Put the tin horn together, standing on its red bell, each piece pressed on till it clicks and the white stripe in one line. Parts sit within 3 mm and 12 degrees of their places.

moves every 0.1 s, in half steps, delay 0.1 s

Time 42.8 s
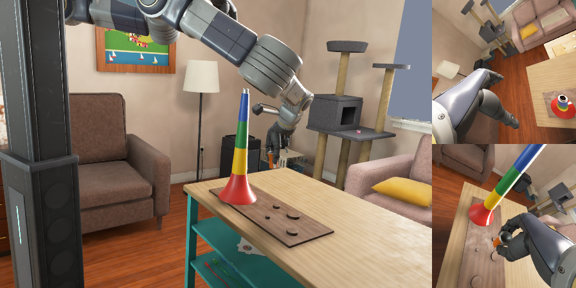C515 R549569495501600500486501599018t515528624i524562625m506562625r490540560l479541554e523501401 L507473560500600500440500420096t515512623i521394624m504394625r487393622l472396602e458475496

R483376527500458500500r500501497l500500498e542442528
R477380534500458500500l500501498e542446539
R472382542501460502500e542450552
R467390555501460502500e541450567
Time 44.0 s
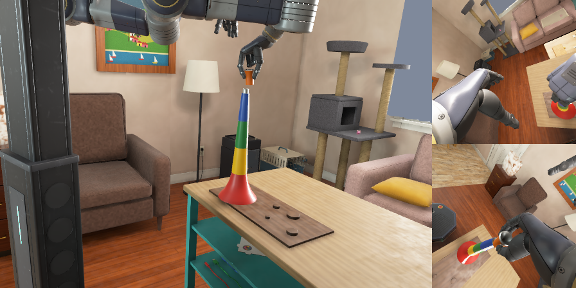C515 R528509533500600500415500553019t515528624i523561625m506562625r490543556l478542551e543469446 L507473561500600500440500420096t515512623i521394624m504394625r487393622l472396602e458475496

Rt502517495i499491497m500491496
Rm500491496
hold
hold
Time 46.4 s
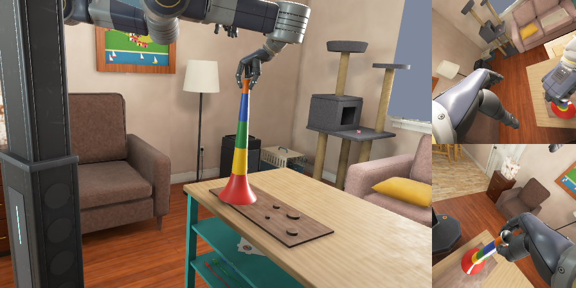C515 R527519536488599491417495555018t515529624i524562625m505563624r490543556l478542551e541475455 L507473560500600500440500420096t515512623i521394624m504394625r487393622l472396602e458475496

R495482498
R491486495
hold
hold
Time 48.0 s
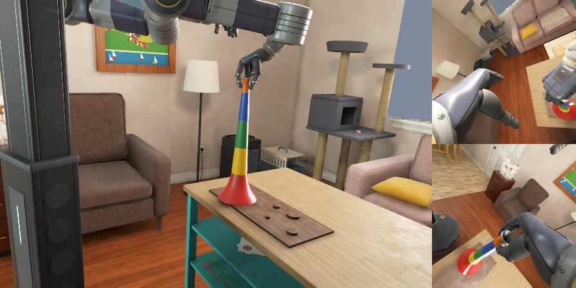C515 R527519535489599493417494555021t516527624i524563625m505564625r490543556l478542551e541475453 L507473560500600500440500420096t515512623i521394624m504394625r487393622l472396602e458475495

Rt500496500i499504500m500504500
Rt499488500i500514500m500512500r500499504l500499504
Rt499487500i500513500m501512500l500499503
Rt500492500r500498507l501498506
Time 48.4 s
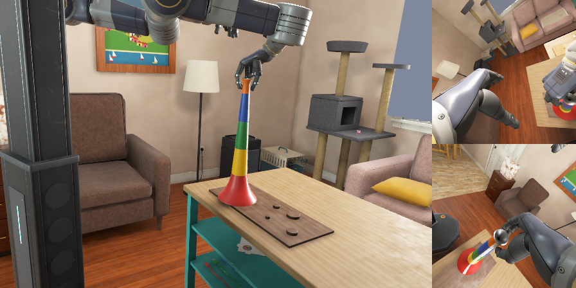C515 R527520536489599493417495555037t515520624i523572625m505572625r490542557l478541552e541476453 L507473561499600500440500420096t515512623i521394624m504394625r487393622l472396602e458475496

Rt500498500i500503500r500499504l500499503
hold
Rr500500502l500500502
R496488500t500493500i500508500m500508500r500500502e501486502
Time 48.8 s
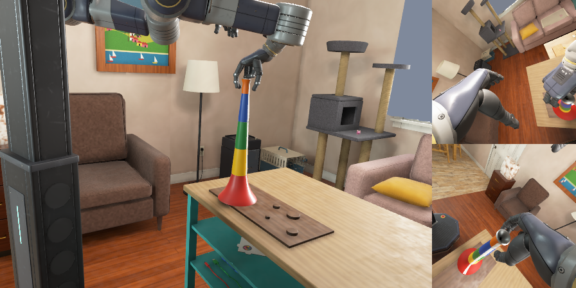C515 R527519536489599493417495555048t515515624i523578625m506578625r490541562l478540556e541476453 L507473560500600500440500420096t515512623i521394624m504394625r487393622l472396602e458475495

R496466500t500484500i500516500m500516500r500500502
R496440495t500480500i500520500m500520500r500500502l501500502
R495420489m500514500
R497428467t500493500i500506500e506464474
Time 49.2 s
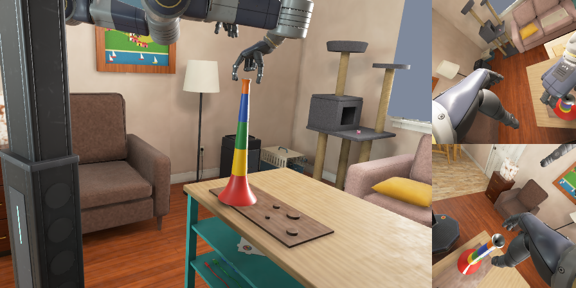C515 R527511535489599493417495555082t515498624i524596626m506596625r490541565l478539559e542472453 L507473561499600500440500420096t515512623i521394624m504394625r487393622l472396602e458475495

R495454432r500500501
R496480408
R497492401
R496498404e497508410
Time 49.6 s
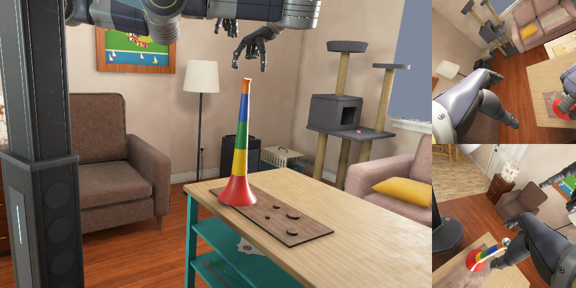C515 R527502520489599493417495555090t515494624i524599626m506599625r490541566l479539559e543468441 L507473560500600500440500420096t515512623i521394624m504394625r487393622l472396602e458476496

R496498408e492508419
R495498422e488510431
R494500440e489508448
R495500463e492504466
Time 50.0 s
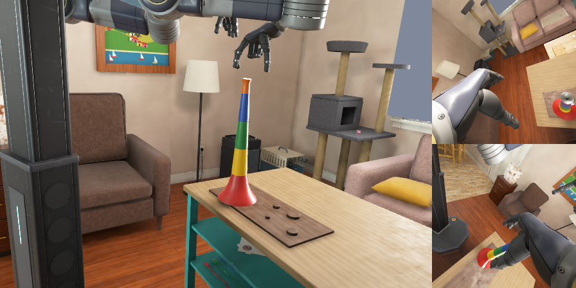C515 R527502501489599493417495555090t515494624i524599626m506599625r490541566l479539559e541470422 L507473560500600500440500420096t515512623i521394624m504394625r487393622l472396602e458475495

R496498484e498498490
hold
hold
hold
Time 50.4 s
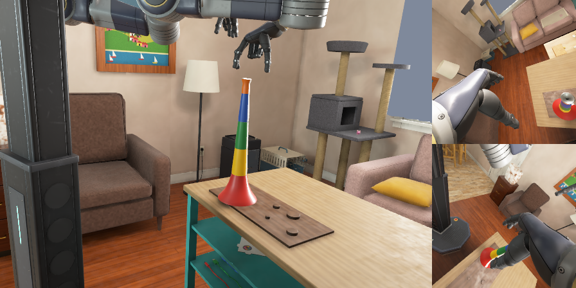C515 R526502498489599493417495555090t515494624i524599626m506599625r490541566l479539559e540470418 L507473560499600500440500420096t515512623i521394624m504394625r487393622l472396602e458475496

hold
hold
hold
hold
hold
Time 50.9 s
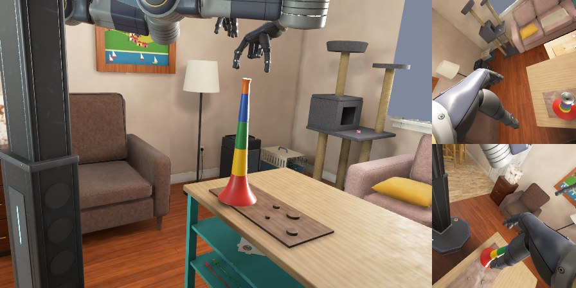C515 R526502498489599493417495555090t515494624i524599626m506599625r490541566l479539559e540470418 L507473560500600500440500420096t515512623i521394624m504394625r487393622l472396602e458475496

hold
hold
hold
hold
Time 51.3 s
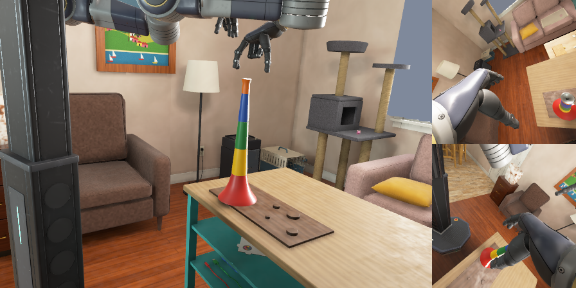C515 R526502498489599493417495555090t515494624i524599626m506599625r490541566l479539559e540470418 L507473560500600500440500420096t515512623i521394624m504394625r487393622l472396602e458475496

hold
hold
hold
hold
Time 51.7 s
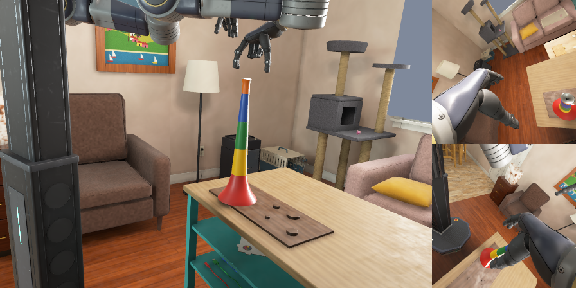C515 R526502498489599493417495555090t515494624i524599626m506599625r490541566l479539559e540470418 L507473560500600500440500420096t515512623i521394624m504394625r487393622l472396602e458475496

done
